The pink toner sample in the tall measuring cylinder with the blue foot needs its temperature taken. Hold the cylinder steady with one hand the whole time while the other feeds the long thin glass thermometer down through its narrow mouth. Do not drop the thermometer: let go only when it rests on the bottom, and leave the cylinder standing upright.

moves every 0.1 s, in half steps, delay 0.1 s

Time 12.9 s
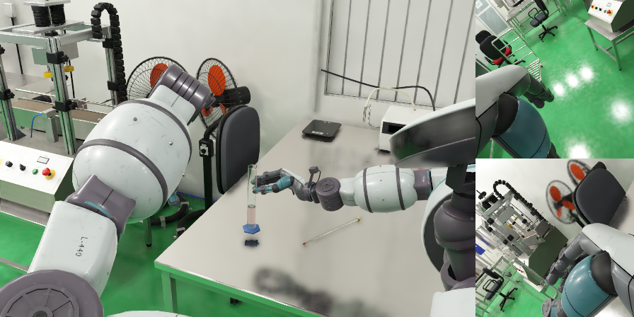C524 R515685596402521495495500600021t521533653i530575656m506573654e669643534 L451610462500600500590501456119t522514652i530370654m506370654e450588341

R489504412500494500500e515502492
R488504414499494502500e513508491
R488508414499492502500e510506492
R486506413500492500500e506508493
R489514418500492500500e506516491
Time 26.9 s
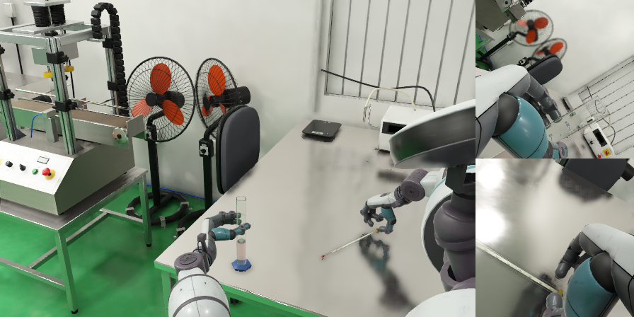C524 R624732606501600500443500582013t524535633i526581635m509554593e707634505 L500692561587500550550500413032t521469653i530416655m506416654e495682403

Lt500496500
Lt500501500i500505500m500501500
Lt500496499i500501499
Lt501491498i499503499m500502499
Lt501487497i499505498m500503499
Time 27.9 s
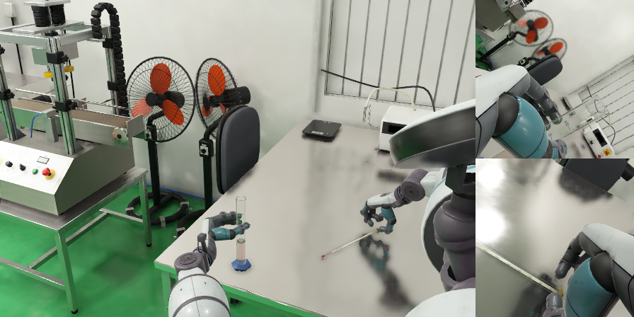C524 R624732606501600500443500582013t524535633i526581635m509554593e707634505 L500692561587500550550500413026t521466653i530420654m506419654e495682403

R500502500
R500506500
R500510500
R500512500
R502512501
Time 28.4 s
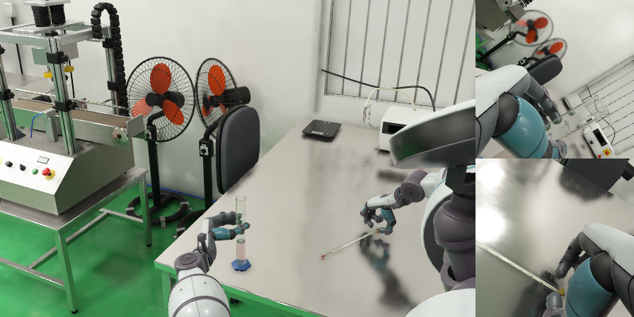C524 R624733606501600500443500582013t524535633i526581635m509554593e707635505 L500692561587500550550500413026t521466653i530420654m506419654e495682403

R500512500
R500512500
R500512500
R500510500
R500500500
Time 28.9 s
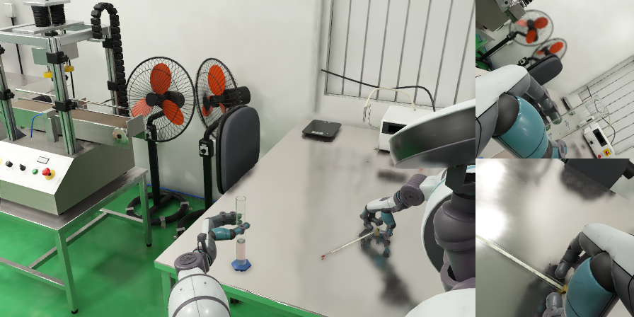C524 R624736606501600500443500583013t524535633i526581634m509554593e706636506 L500692561587500550550500413026t521466653i530420654m506419654e495682403

hold
hold
hold
hold
Ri500501501
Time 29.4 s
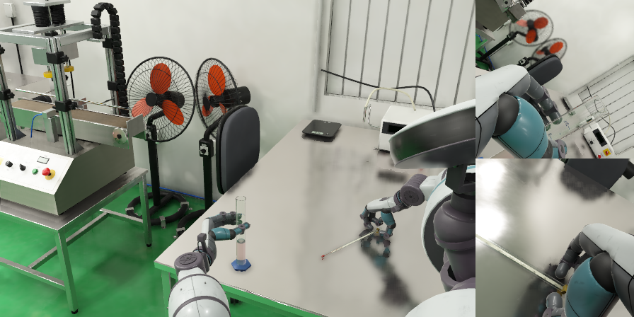C524 R624736606501600500443500582013t524535633i526581635m509554593e706636506 L500692561587500550550500413026t521466653i530420654m506419654e495682403

hold
Rt500504500i500497501
Rt500505500i500495500
Ri500495500
Ri501495500
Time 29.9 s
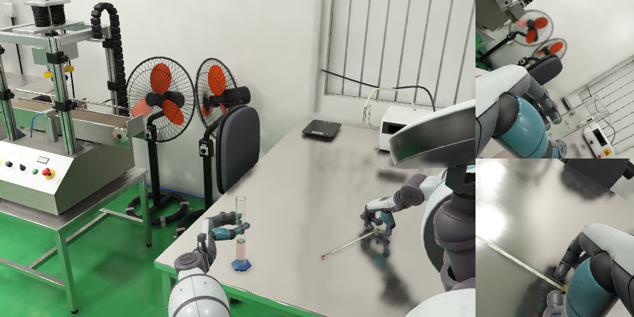C524 R624736606501600500443500582007t524539633i526577635m509554593e706636506 L500692561587500550550500413026t521466653i530420654m506419654e495682403

Ri501495500
Rt500502500i501495500
Rt499503500i500495500
Rt500504500i500496501
Rt500504500i500496501
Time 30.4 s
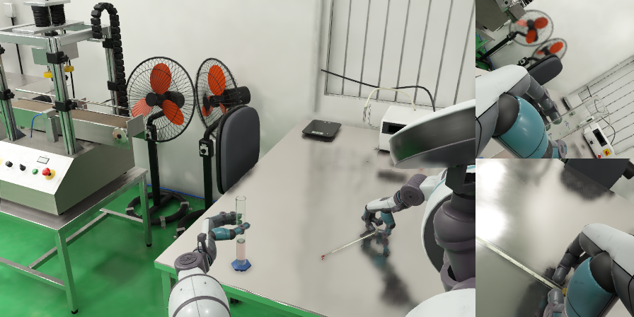C524 R624736606501600500443500582000t524542634i527570635m509554593e706636506 L500692561587500550550500413026t521466653i530420654m506419654e495682403

Rt500501499i500499499
Rt500503498i500498498m500500498
R500504500i501498498m500500496
Rt501504499i501496499
Rm500500496
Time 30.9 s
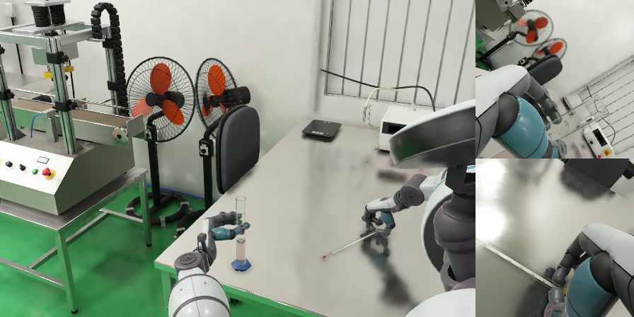C524 R624736606501600500443500583000t524543633i528569635m509554589e706636506 L500692561587500550550500413026t521466653i530420654m506419654e495682403

Rm500500497
hold
hold
R500498500
R500492500
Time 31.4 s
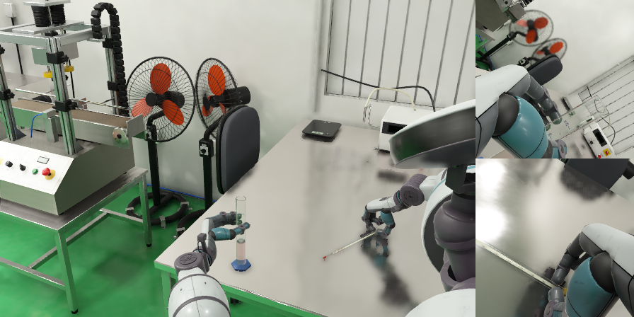C524 R624736606501600500444500583000t524543634i528568635m509554587e706636506 L500692561587500550550500413026t521466653i530420654m506419654e495682403

R500480500
R498468499501500502500
R497446497506494502500t500505498i500495498m500500498
R495420497513486499500e524484473
R491400494519480499500t500506498i501494497m500500497e527478470
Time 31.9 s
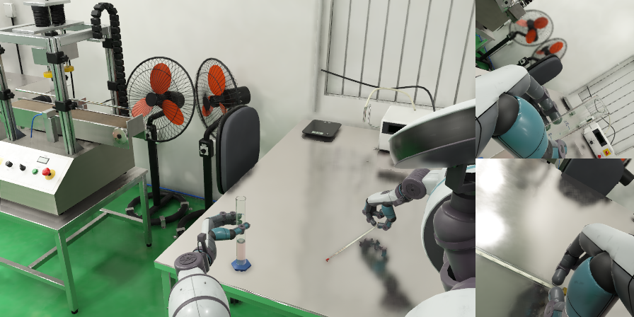C524 R623724606500600505440496580000t524544633i527568636m509555585e710634502 L500692562587500550550500413026t521466653i530420654m506419654e495682403

R488392492521478497500e528506458
R482392491523476498500t501507497i501492496m500501497e524522457
R478392490525476500500e520512464
R476394489523476500500t501508497i502491495m500501497e517492476
R470394488523476500500e512482485
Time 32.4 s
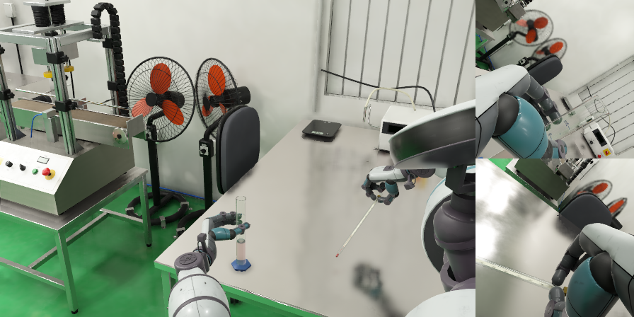C524 R618695605498596526424481563000t524544634i527568636m509556581e716635492 L500692562587500549549500413026t521466653i530420654m506419654e495682403

R467398485523474498500
R463398484525474499500
R459400483525476500500e500520492
R455402484525476500500e495534497
R451406481523474500500
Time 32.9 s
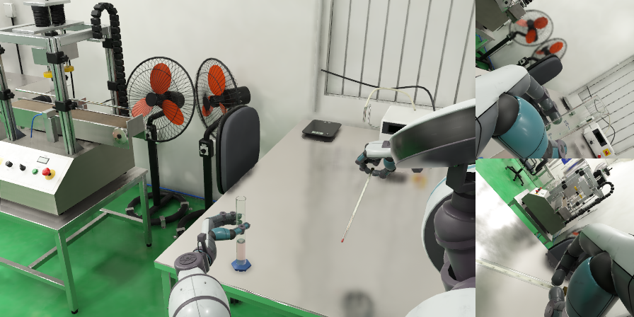C524 R608668601491588546413471538000t524544634i528568636m509556580e717636490 L500692561587500550550500413026t521466653i530420654m506419654e495682403

R448408480523474498500
R444410479525474499500
R440412477525474500500
R438416475525474500500
R435420474525476500500e484490529
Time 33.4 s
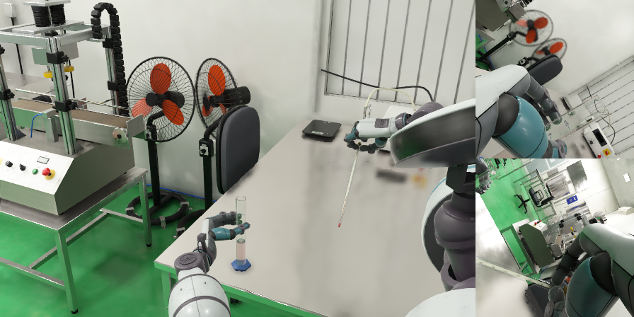C524 R592644596479576561406466509000t524544634i528568636m509556580e714636495 L500692561587500550550500413026t521466653i530420654m506419654e495682403

R431422473525476500500
R425426471525474499500
R422430473525474499500
R421434470525474500500
R419440470525474500500
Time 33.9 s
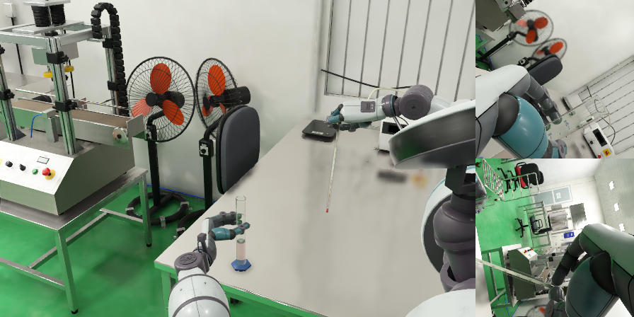C524 R572624589464561571407468480000t524544634i528568636m509556580e707634505 L500692562587500550550500413026t521466653i530420654m506419654e495682403

R416444467525474500500e465482546
R411448468525474499500e462478550
R409452467525474499500e459476551
R407458467525476500500
R406462464525476500500
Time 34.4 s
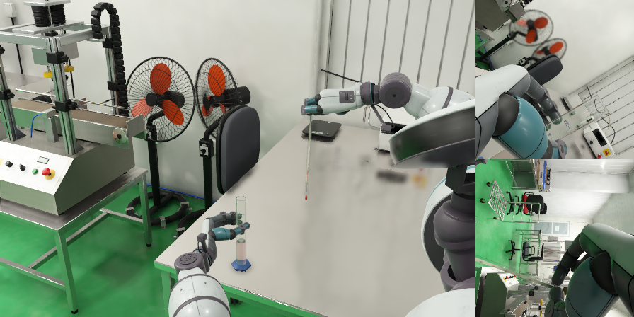C524 R548610581448545573415477453000t524544634i528568636m509556580e696629518 L500692561587500550550500413026t521466653i530420654m506419654e495682403

R404466464525474500500
R404474466523474500500
R402476465525476500500
R400482463525476499500e435460549
R400486463521478499500e436458545
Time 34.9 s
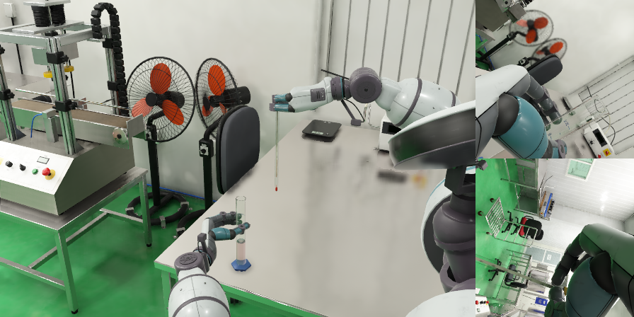C524 R522602571433529568427491432000t524544634i528568636m509556580e680621532 L500692562587500550550500413026t521466653i530420654m506419654e495682403

R402494463515484500500 Li500506499m500504498
R413496468510490501500
R427500472
R453500481
R480500490
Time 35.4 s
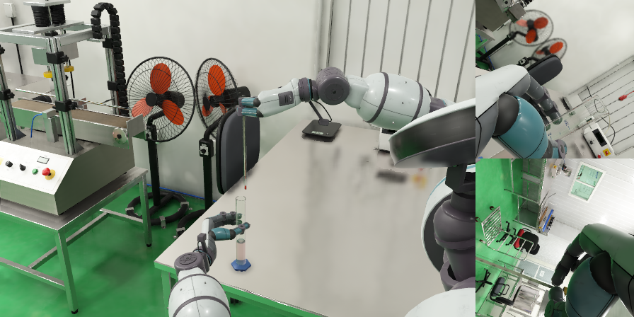C524 R501601564427524564433497426000t524544634i528568636m509556580e666612541 L500692562587500549549500413026t521466653i530420654m506419654e495682403

hold
hold
R502502501
R501514496499498502500
R500528492t502507497i502490494m500500499
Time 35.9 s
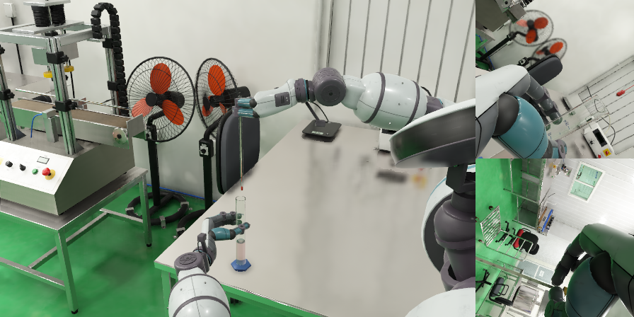C524 R500602563427524564434496425000t524544634i528568636m509556580e666613541 L500692561587500550550500413025t521466653i530420654m506419654e495682403

R502530494499500502500
R501524498
R501522498
R501520498
R500514500
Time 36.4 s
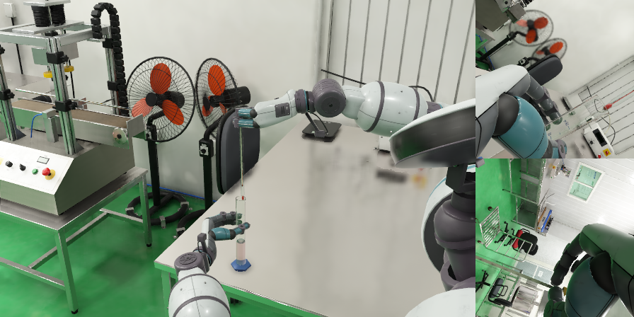C524 R501608562427523564434495425000t525544634i529567636m509556579e667614540 L500692561587500550550500413025t521466653i530420654m506420654e495682403

hold
hold
hold
R500512500501500502500
R499530502502500507500
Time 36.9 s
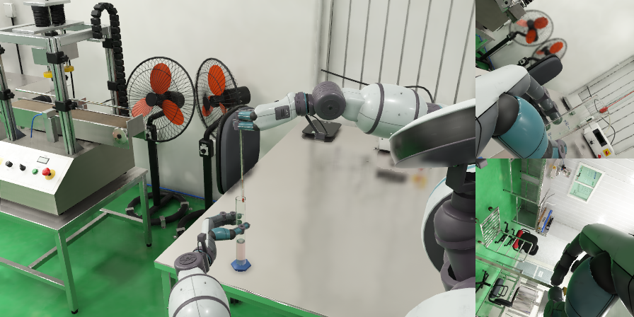C524 R500610562426523564434495425000t525544634i529567636m509556579e668614540 L500692561587500550550500413025t521466653i530420654m506419654e495682403

R501558502
R504578499501500502500
R505590497
R503592497501500502500
R501582498
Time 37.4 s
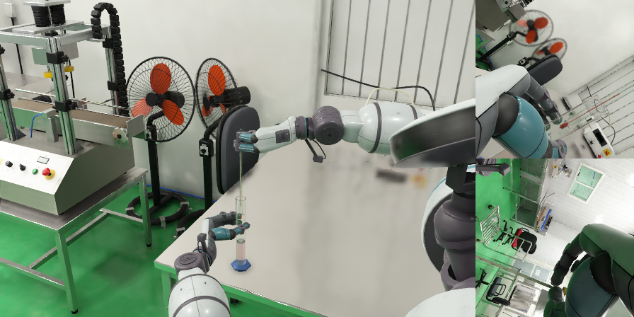C524 R501629562426520564433494426000t525544634i529567636m509556579e670617538 L500692561587500550550500413025t521466653i530420654m506419654e495682403

R501572498
R500562500
R500556500e498514501
R500550500e498514499
R501552498501498498500e499524498
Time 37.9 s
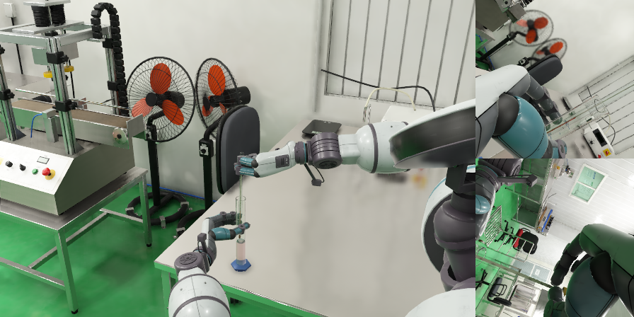C524 R501646562426519564434494426000t525544634i529567636m509556579e670621538 L500692561587500550550500413025t521466653i530420654m506420654e495682403

R499548502e499532498
R501554502e501536496
R502558501e500544494
R500552500e497540495
R500542500e497532495
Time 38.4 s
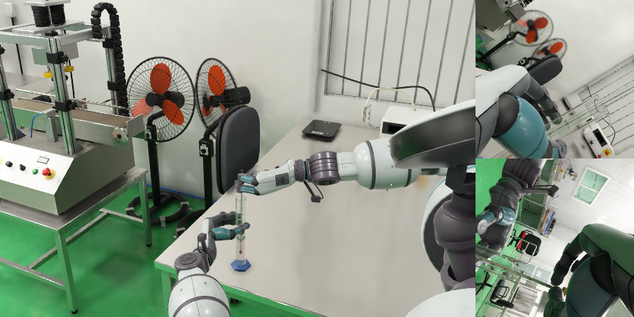C524 R501659562426519564434494425000t525544634i529567636m509556579e670632537 L500692561587500550550500413025t521466653i530420654m506420654e495682403

R500526500e499516498
R500512500e498506499
hold
hold
hold
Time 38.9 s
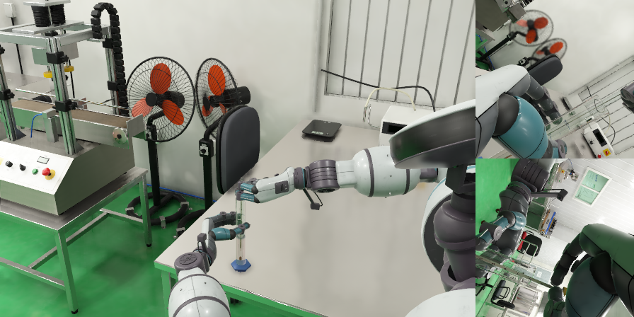C524 R501663562425519564434494425000t525544634i529567636m509556579e670634536 L500692561587500550550500413025t521466653i530420654m506420654e495682403

R500502500
R500504500
R500506500
R500506500
R500506500
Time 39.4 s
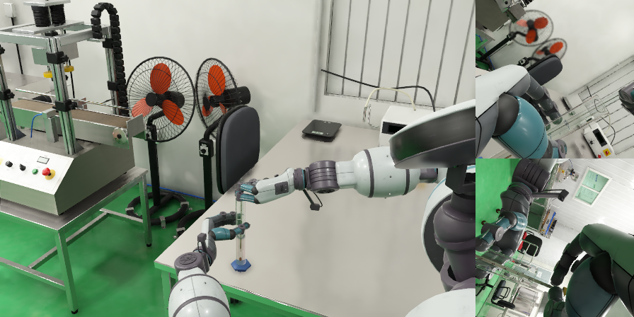C524 R501664562425519564434494425000t525544634i529567636m509556579e670635536 L500692561587500550550500413025t521466653i530420654m506420654e495682403

R500506500
R500508500
R500508500
R500500500
hold
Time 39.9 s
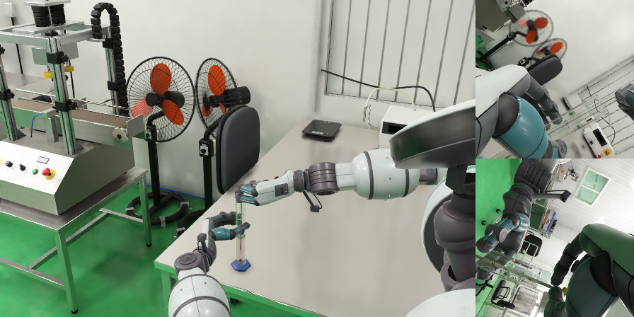C524 R501665562425519564434494425000t525544634i529567636m509556579e670636536 L500692561587500550550500413025t521466653i530420654m506420654e495682403

hold
hold
hold
hold
hold
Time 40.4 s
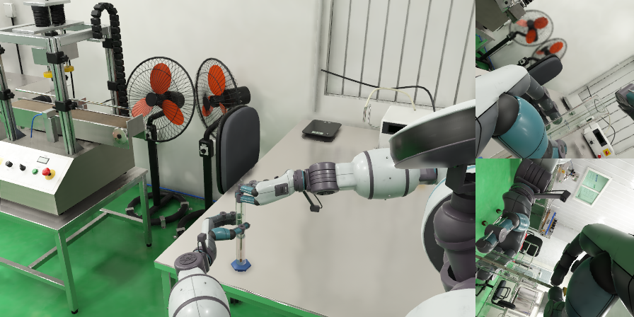C524 R501665562425519564434494425000t525544634i529567636m509556579e670636536 L500692561587500550550500413025t521466653i530420654m506420654e495682403

hold
hold
Rt500503499i500495497
Rt499500500i500499500
R500500500500502500500t500499500i500501500
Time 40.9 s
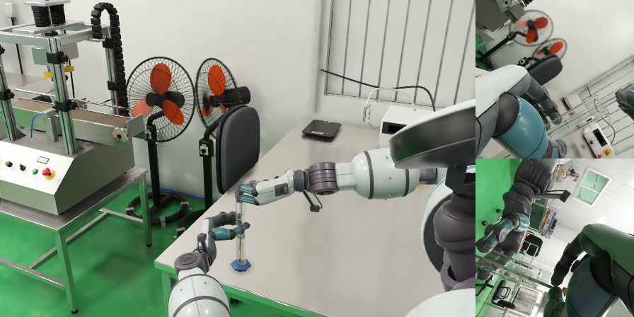C524 R501665562425519564434494425000t525543634i528567636m509556579e670636536 L500692561587500550550500413025t521466653i530420654m506420654e495682403

hold
Rt500499500i500501500
Rt500498500i500502500
Rt500495500i499506500m500499502
Rt500493499i499510499m500499507
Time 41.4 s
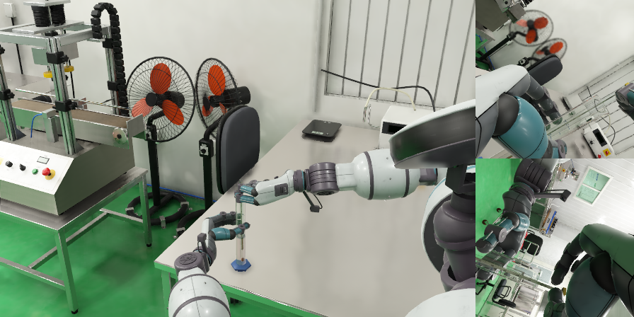C524 R501665562426519564434494425002t525541634i528571636m509556579e670637536 L500692561587500550550500413025t521466653i530420654m506420654e495682403

Rt500491500i498511499m500498509
Rt500491499i498510499m500499509
Rt499495500m500500506
Rt500499500i499503500m500501504
Rt500501500
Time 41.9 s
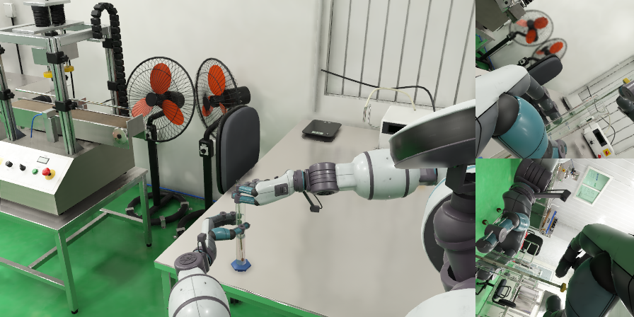C524 R501665562426519564434494426018t524531633i526584635m509554591e670637536 L500692561587500550550500413025t521466653i530420654m506420654e495682403

hold
Rm500500501
Lt500489498m500503500
hold
R505500497 Lt500495499i500503499m500502499
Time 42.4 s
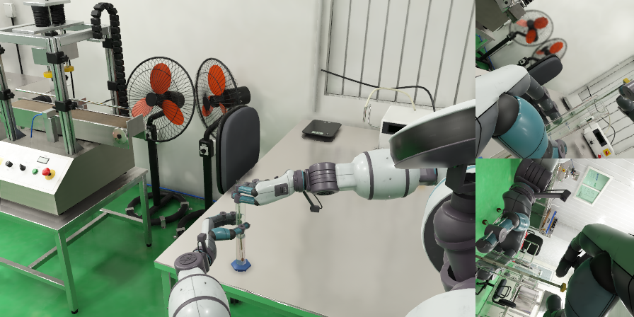C524 R501665562426519564434494426017t524532633i526584635m509554593e670637536 L500692561587500550550500413025t521465653i530420654m505419655e495682403

R511500491 Lt500501500i500501500m500500499
R519502484 Li500499500
R524500480 Lt500501500m500499500
R528500474 Li500499500m500499500
R533500472 Lt500501500i500499500m500498500
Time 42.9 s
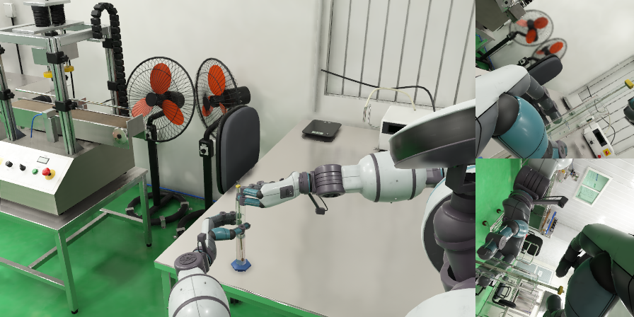C524 R506665558426519565433494426018t524532633i526584635m509554593e675638533 L500692561587500550550500413029t521468653i530418655m505418654e495682403

R538500467 L493500496t500505500i500495500m500495500
R541500463 L478500488t500509500i500491500m500491500e482490491
R541500463 L459498476t501511500i500488500m500489500e470484481
R536500466 L439494465t501510500i500489500m500489500e466486474
R533500472 L427490457e467488470
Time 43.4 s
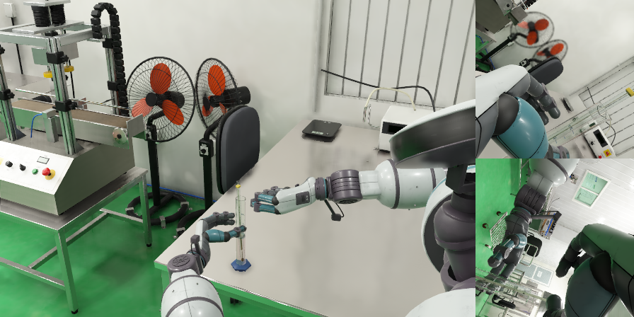C524 R517665549426519565433494426018t524532633i526584635m509554593e685639525 L492692557587500550550500413054t521479653i530405655m505405654e490680399

R528500474 L421482456t500503500e465484470
R521500483 L424478459e466480472
R511500491 L433476463e471484476
L453478475e481492485
L476490487
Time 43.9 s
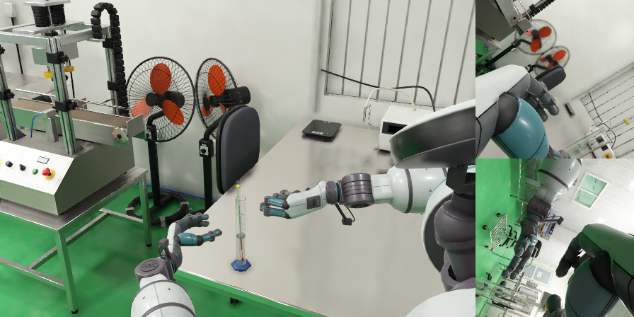C524 R521665545426519565433494426018t524532633i526584635m509554593e690639521 L475686547587500550550500413060t521482653i530403655m505402654e482676393

hold
Li500499500
hold
Rt500499502i500502503m500500501
Rt500493509i499511512m499501514
Rt501477519i500527519m498513538
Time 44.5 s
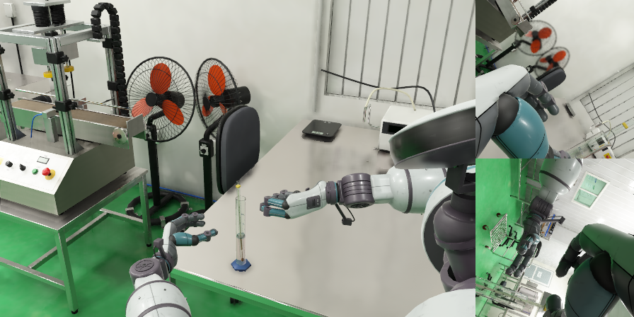C524 R521665545426519565433494426019t524531635i525586638m509554594e690639521 L474686547587500550550500413060t521482653i530402655m505402654e482676392

Rt501466517i502535514m497548555
Rt500468508i505529504m498571542
Rt497478499i505512499m499559518
Rt497490498i503505498m500529502
Rt497495499i501503499m500509499
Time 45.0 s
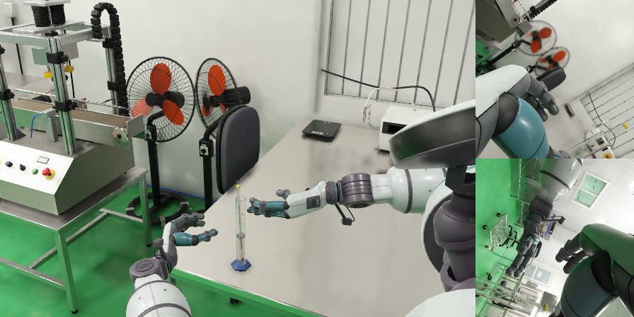C524 R521665545426519565433494426117t523489652i530626654m505626655e690639521 L474686547587500550550500413060t521482653i530402655m505402654e482676392

Rt499498500
Rm500501500
Rt500506501i500494501m500498500
R499512502502498501500t500510501i500491501m500494500
R501526504501496502500t500511501i500489501m500491500
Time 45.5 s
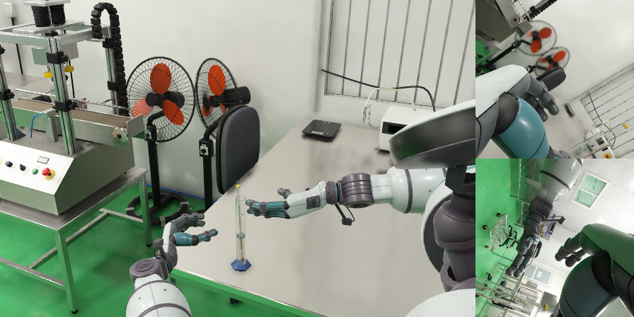C524 R521666545426519564434494425113t521492653i530623654m505627654e690639521 L474686547587500550550500413060t521482653i530402655m505402654e482676392

R501536504503496503500t500510500i500490500m500490500
R501538504503496503500t500510500i500490500m500490500
R500542506505494503500t500511500i500490500m500490500
R500544508505494503500t500511500i500490500m500489500
R498546508505494503500t500511500i500490500m500489500
